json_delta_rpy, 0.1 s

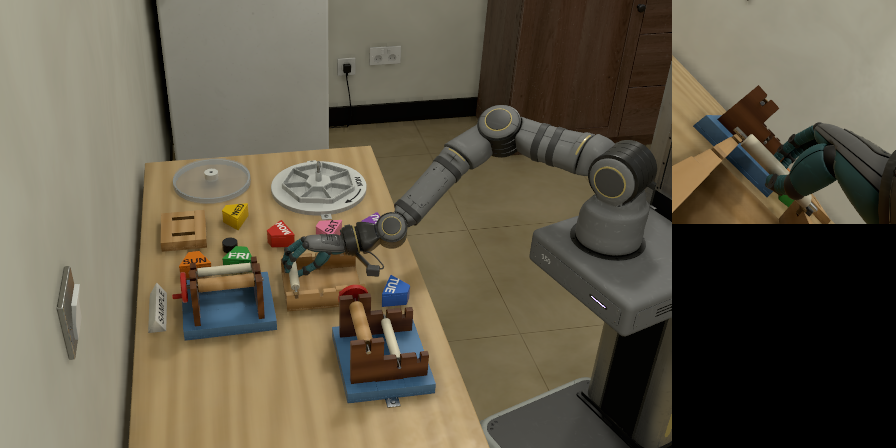R 647 -267 835, 63 -22 -74, 70 -25 67, 15, tips 13 25 104, 20 52 106, 6 52 105. Base. Camera 1210 994 1887, -38 -73 -56, -89 46 0

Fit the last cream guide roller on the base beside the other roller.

{"arm": {"position": {"x": -0.2, "y": -0.1, "z": 4.9}, "grip": 0.00}}
